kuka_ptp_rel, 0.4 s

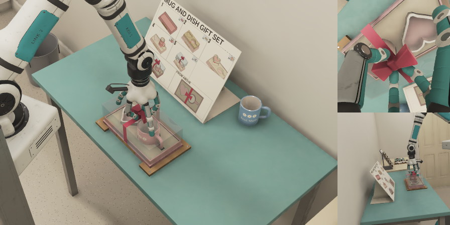R joints 26 42 117 -2 21 0, 461 -196 117, -1 -1 -100, 91 -41 0, 31, tips 0 -24 146, 91 -30 144, 13 20 145, -13 19 146, -90 -29 145. Torso joints 869. Base. Camera -552 -773 1402, 61 29 -74, 44 -90 1

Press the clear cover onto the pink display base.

PTP_REL {A1 0.00, A2 -2.19, A3 0.83, A4 0.11, A5 1.34, A6 -0.12}
GRIP(54.1)
SET_thumb({thumb_x 0.0, thumb_y -10.6, thumb_z 0.8})
SET_index({index_x 17.3, index_y -5.5, index_z -11.0})
SET_middle({middle_x 7.9, middle_y 9.5, middle_z 0.7})
SET_ring({ring_x -7.2, ring_y 9.6, ring_z 0.8})
SET_little({little_x -16.2, little_y -5.5, little_z -10.6})
